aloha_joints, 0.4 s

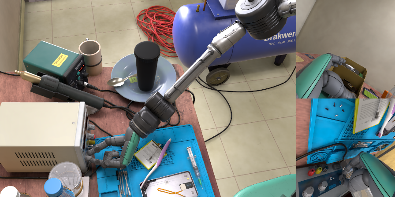R joints 2 53 -22 65 28 -1 -91, 494 -582 60, 76 -64 -14, 39 62 -69, 0, tips 10 35 124, 16 57 125, 6 45 63, -10 43 56, -22 42 51. L joints 6 26 -37 92 35 15 54, 502 21 209, 42 -89 -19, -86 -32 -41, 96, tips 15 12 123, 21 -106 124, 4 -106 125, -13 -107 122, -28 -104 102. Torso joints 373. Camera 700 -223 855, -45 -39 -80, -68 73 3
[0.111, 0.460, -0.644, 1.602, 0.608, 0.267, 0.934, 1.00, 0.015, 0.012, 0.123, 0.021, -0.106, 0.124, 0.004, -0.106, 0.125, -0.013, -0.107, 0.122, -0.028, -0.104, 0.102, 0.043, 0.921, -0.392, 1.127, 0.496, -0.009, -1.587, 0.01, 0.010, 0.035, 0.124, 0.016, 0.057, 0.125, 0.006, 0.045, 0.063, -0.010, 0.043, 0.056, -0.022, 0.042, 0.051, 0.373]

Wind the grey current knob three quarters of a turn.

[0.112, 0.460, -0.644, 1.602, 0.608, 0.267, 0.934, 1.00, 0.015, 0.012, 0.123, 0.021, -0.106, 0.124, 0.004, -0.106, 0.125, -0.013, -0.107, 0.122, -0.028, -0.104, 0.102, 0.048, 0.921, -0.399, 1.125, 0.499, -0.008, -1.585, 0.04, 0.009, 0.033, 0.123, 0.018, 0.060, 0.124, 0.006, 0.045, 0.063, -0.010, 0.044, 0.056, -0.021, 0.042, 0.051, 0.373]
